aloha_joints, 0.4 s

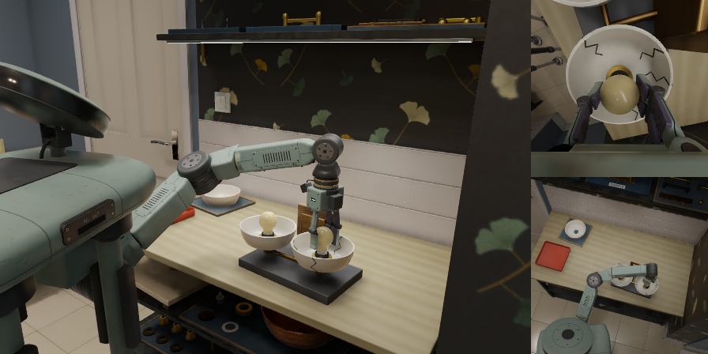R joints 19 119 85 72 63 102 -147, 508 -485 984, 0 0 -100, 78 -62 0, 51. Torso joints 539. Base. Camera -504 -594 1455, 93 24 -29, 26 -97 1
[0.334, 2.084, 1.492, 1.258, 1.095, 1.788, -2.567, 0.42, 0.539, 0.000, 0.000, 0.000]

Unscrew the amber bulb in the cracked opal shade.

[0.333, 2.124, 1.532, 1.256, 1.057, 1.763, -2.883, 0.39, 0.539, 0.000, 0.000, 0.000]
